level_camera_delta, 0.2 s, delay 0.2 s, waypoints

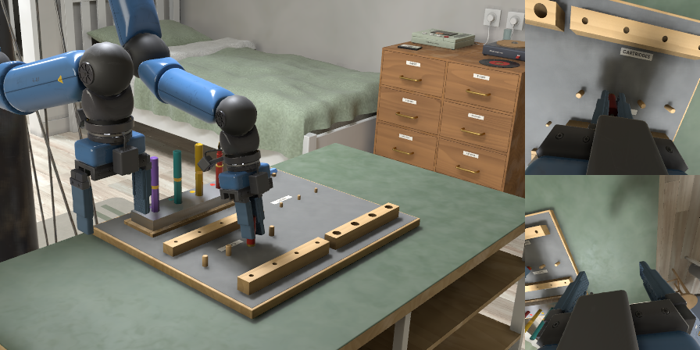R -213 459 1010, 0 100 0, -68 0 -73, 94. L -3 601 1263, 16 98 -14, -68 0 -74, 16. Base. Camera 1474, 1 36 93, 100 -3 0

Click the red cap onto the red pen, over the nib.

R500500499500500500500 L500490500499500500484 B500499500
